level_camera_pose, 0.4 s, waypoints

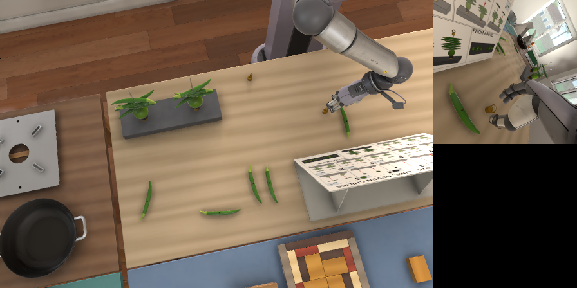R 340 1034 450, -9 99 9, -95 -6 -31, 34, tips 12 16 105, 20 63 106, 5 63 105, -9 34 55. Base. Camera 1109, -3 95 31, 100 3 0
R585758363491599509405494469034t500500500i500500500m500500500r500500500 B500500500

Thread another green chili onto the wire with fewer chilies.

R593765362493599511402495479034m500501500r500500499
